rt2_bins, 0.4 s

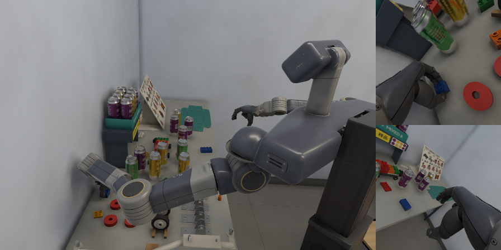R 494 -270 1036, 37 0 -93, 93 0 37, 73, tips 15 2 124, 24 91 125, 7 91 126, -10 41 66, -22 39 59. L 606 408 840, 10 10 -99, -69 72 0, 25, tips 16 -27 124, 23 -67 125, 5 -66 125, -10 -40 61, -21 -40 55. Base. Camera -265 726 1568, 69 -59 -42, -63 -78 6

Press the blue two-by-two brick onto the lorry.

0 128 128 128 128 128 128 60 128 128 128 128 128 128 128 128 128 128 128 128 128 128 128 128 127 162 128 128 128 227 128 128 128 128 128 128 128 128 128 128 127 126 128 127 126 128 128 128
